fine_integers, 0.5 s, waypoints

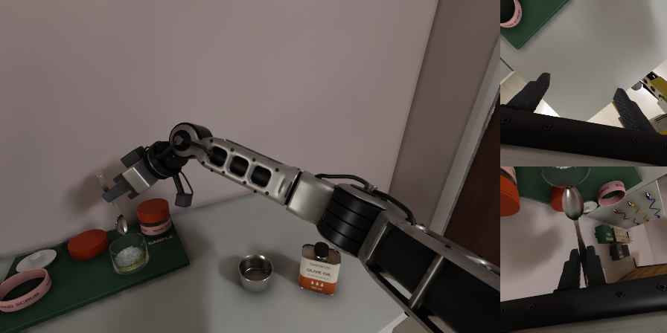R 601 127 196, 30 78 -54, -93 37 1, 11. L 343 226 183, 20 -17 -97, -64 -76 0, 94. Base. Camera 129 -26 426, 89 -26 -38, -28 -96 0
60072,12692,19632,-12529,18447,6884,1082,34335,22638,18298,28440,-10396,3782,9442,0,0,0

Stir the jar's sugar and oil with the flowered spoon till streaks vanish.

60166,12585,16104,-12441,18489,6831,0,34338,22632,18298,28440,-10396,3781,9442,-8,0,0
